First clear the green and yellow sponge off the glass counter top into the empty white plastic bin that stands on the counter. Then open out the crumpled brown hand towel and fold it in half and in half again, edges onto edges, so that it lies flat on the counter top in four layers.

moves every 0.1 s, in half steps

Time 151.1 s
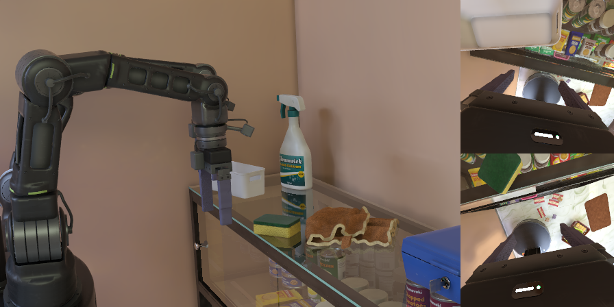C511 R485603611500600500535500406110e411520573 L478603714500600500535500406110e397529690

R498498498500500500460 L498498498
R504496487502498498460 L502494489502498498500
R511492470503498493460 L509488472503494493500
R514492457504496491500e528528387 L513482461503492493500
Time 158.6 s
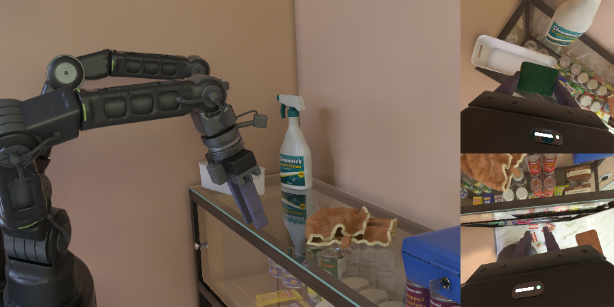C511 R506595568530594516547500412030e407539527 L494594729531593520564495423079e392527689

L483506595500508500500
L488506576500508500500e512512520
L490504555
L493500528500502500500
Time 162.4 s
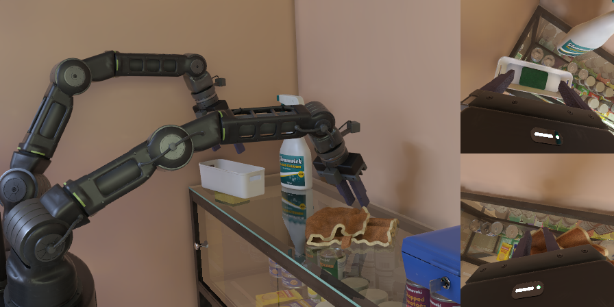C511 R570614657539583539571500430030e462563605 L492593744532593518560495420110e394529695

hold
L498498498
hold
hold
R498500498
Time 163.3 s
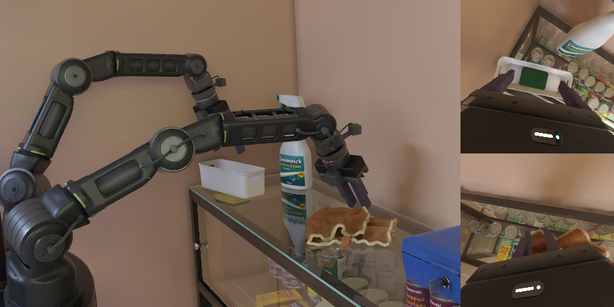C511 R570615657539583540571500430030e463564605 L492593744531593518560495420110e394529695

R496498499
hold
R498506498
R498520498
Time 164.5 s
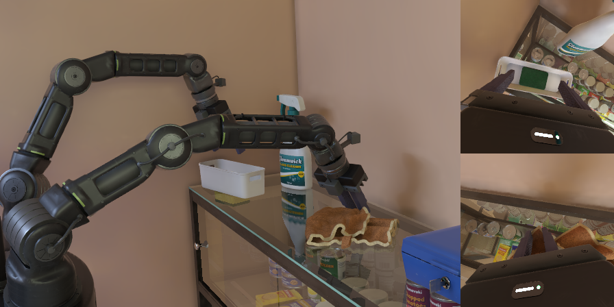C511 R570620658540582540571500430023e462563606 L492593744531593518560495420110e394529695

R497508496
hold
R497508496498500500496
hold
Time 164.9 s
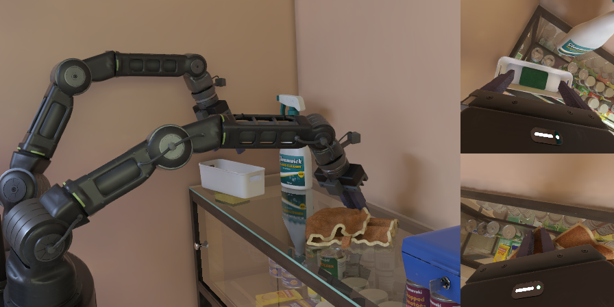C511 R570620658540582540571499430019e462563606 L492593744531593518560495420110e394529695

R496508499500500502496
hold
hold
R497506496498500500500
R497508496498500500496
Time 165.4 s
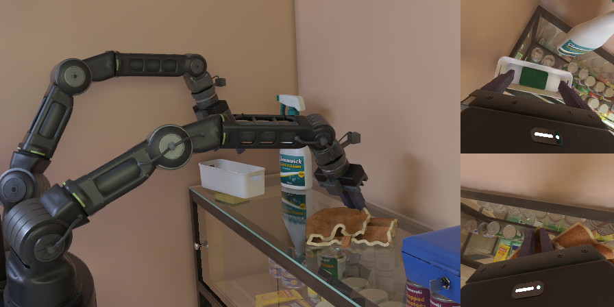C511 R570620658540582540571500430015e462563606 L492593744531593518560495420110e394529695

hold
R496508499498500502497
hold
R497508496500500502497
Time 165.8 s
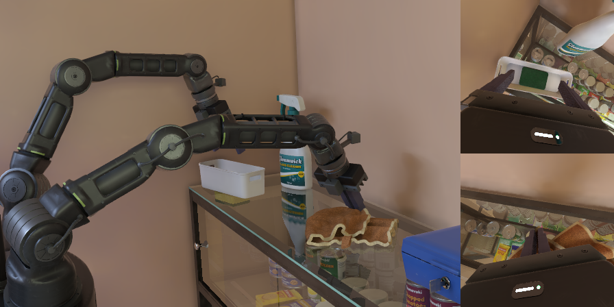C511 R570620658540583540571499430007e462563606 L492593744531593518560495420110e394529695

hold
hold
hold
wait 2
R487488494498502500500 L505498483500508498460
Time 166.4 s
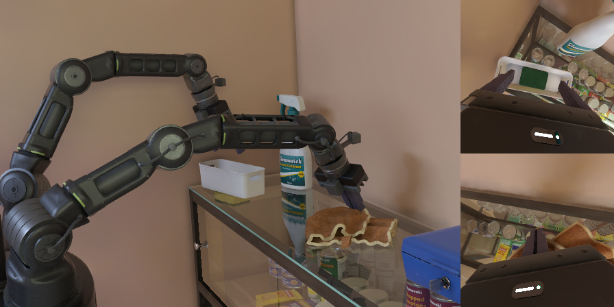C511 R570620657540582540571500430004e462563606 L492593744532593517559495420110e394529695

R474462491498504502500 L512498465501518496460
R465432486498504502500 L515498448503524493460
R456416482496504503500 L519498439502530491500
R445416478497506505500 L522498435500532492460
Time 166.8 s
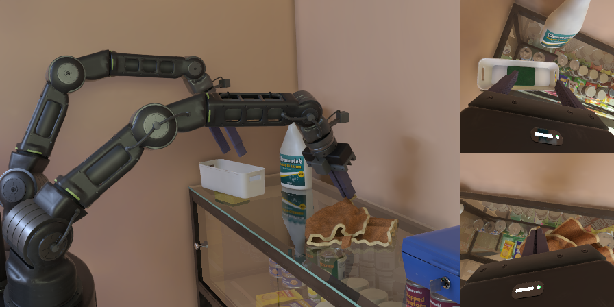C511 R562605654540584537569500427004e455551605 L497593732539591512541494409089e391528694

R438428473497510505500 L520500435500532492460
R428444465495512507500 L522500435502534491460
R419456458495514507500 L522498435502532491460
R416464455495514507500e425442481 L520498435500532492464
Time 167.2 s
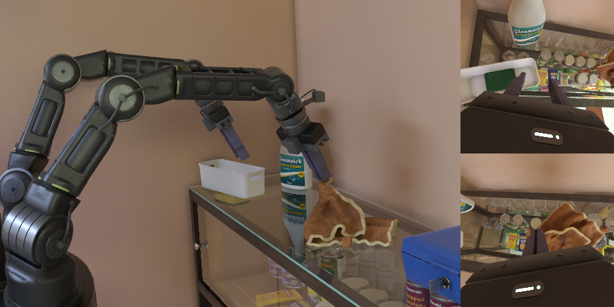C511 R546593646540586532562501421003e440535600 L502593718546589502517494402053e389527694

R414470451494516509500 L520498435500532492500
R413476449494516509500 L521500437500532492500
R415480447494516509500 L520500435502534491500
R414486443494516509500 L520500435502534491500
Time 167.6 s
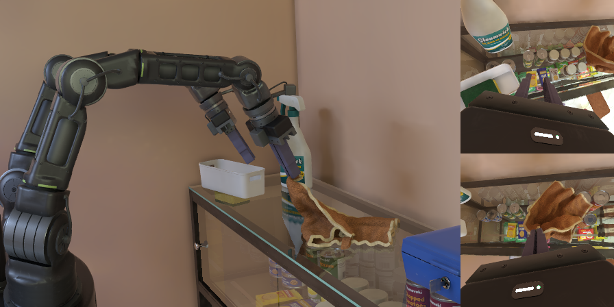C511 R527588635538589524552501414003e424525592 L508593704551586491491495401030e390527694

R415494438494516509500 L520500435500532492500
R417500436494516509500e445480435 L520498435500532492500
R421504437494514509500e455490425 L521498439502530491500
R436506449495512507500e476500415 L516500452501524494500
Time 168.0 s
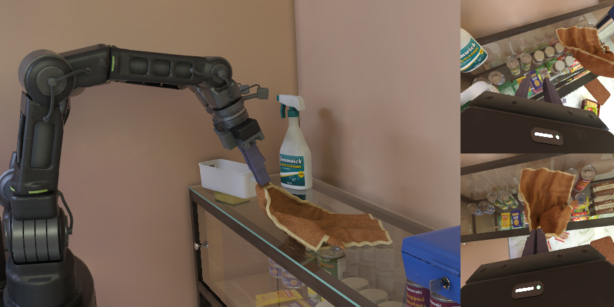C511 R510589621535592517543501410003e412520575 L513593690552583480467497405030e393528694

R452508462497510507500e506514403 L509500464499518496500
R458510469495508507500e538536379 L509498470501516496500
R462506469497508505500e543548384 L509498472501514496500
R463502466498508502500e525542414 L508498468499514496500
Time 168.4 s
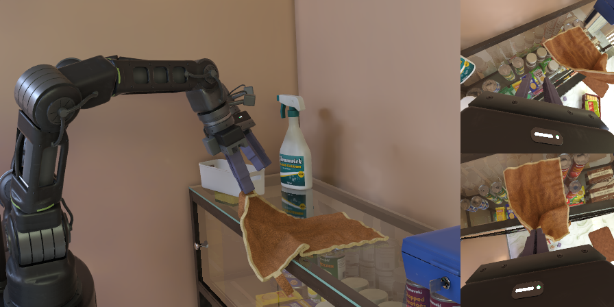C511 R502591615532594514537501407003e418527550 L516593683551582474456499410030e396530694

R461502467496508503500e507530440 L507498470499516496500
R472500479 L503498481501512496500
R486500492
hold
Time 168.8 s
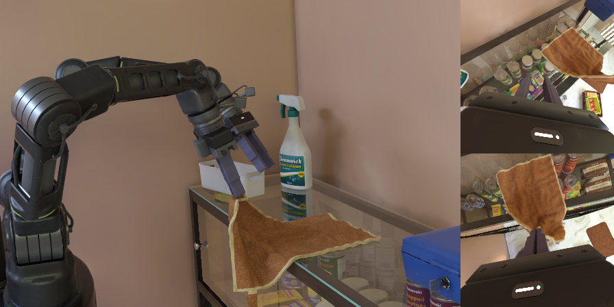C511 R498591611532594511535499406003e419532541 L516593680551581471450500413030e397530694

hold
hold
hold
R498496500
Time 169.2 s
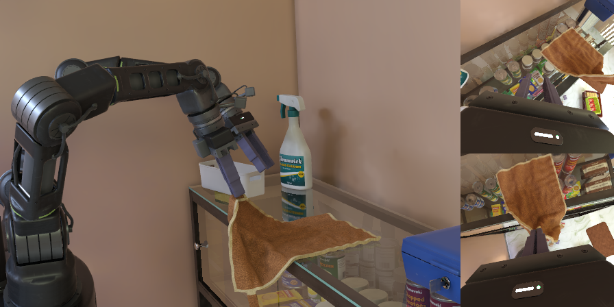C511 R498591611532594511535499406003e419532541 L516593680551581471450500413030e397530694

hold
R498498502500502500500
hold
hold
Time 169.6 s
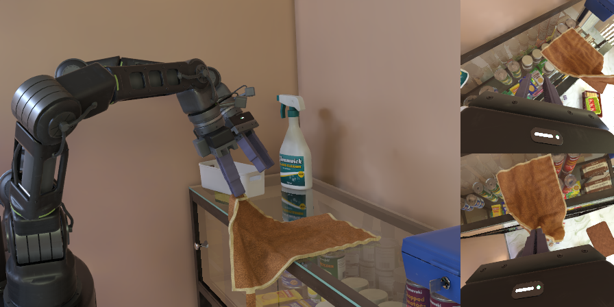C511 R498591611532594511534499406003e419531542 L516593680551581471450500413030e397530694

R498498498
hold
hold
hold
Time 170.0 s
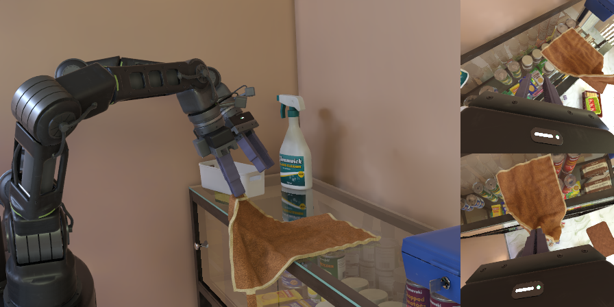C511 R498591611532594511534499406003e419532541 L516593680551581471450500413030e397530694

hold
hold
hold
hold
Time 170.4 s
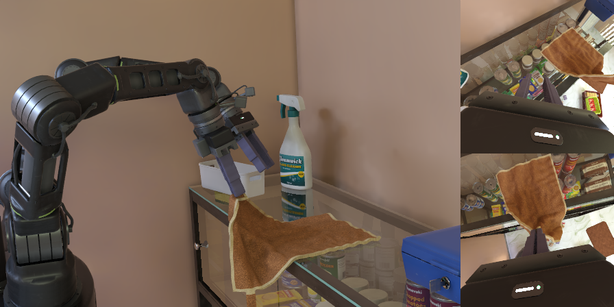C511 R498591611532594511534499406003e419532541 L516593680551581471450500413030e397530694

hold
hold
hold
hold
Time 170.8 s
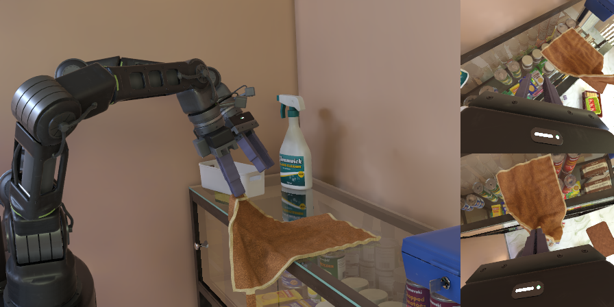C511 R498591611532594511534499406003e419532541 L516593680551581471450500413030e397530694

hold
hold
hold
hold
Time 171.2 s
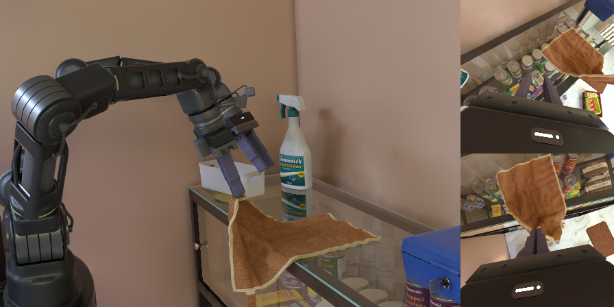C511 R498591611532594511534499406003e419532541 L516593680551581471450500413030e397530694

hold
hold
hold
hold
hold
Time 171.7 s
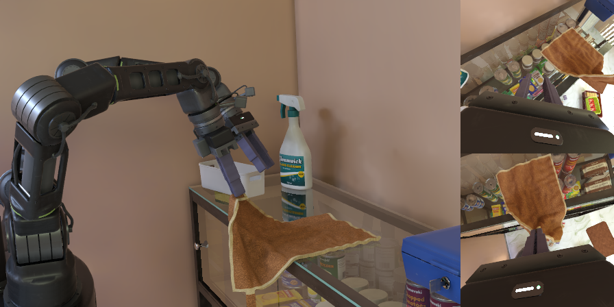C511 R498591611532594511534499406003e419532541 L516593680551581471450500413030e397530694

hold
L514506485498508498500
L531516470495516497500
L547524459495524495500
